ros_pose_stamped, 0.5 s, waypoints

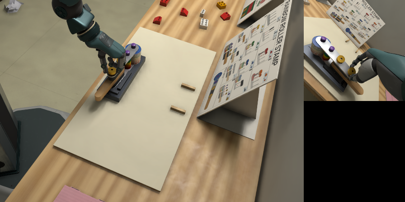R 384 -162 107, 0 0 -100, 87 -49 0, 9, tips 7 30 125, 22 63 125, 7 45 70. Base. Camera 289 -805 763, 22 59 -78, 97 -24 10
pose: {position: {x: 0.3836, y: -0.1623, z: 0.1073}, orientation: {x: -0.862, y: -0.506, z: 0.000, w: 0.002}}
gripper: {position: 0.0088}
thumb: {thumb_x: 0.0066, thumb_y: 0.0298, thumb_z: 0.1249}
index: {index_x: 0.0220, index_y: 0.0626, index_z: 0.1255}
middle: {middle_x: 0.0069, middle_y: 0.0447, middle_z: 0.0698}
base: {forward: 0.0000, left: 0.0000, turn_left: 0.000}

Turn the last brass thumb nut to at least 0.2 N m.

pose: {position: {x: 0.3833, y: -0.1624, z: 0.1075}, orientation: {x: -0.863, y: -0.506, z: 0.000, w: 0.002}}
gripper: {position: 0.0129}
thumb: {thumb_x: 0.0149, thumb_y: 0.0258, thumb_z: 0.1242}
index: {index_x: 0.0152, index_y: 0.0680, index_z: 0.1248}
middle: {middle_x: 0.0069, middle_y: 0.0446, middle_z: 0.0698}
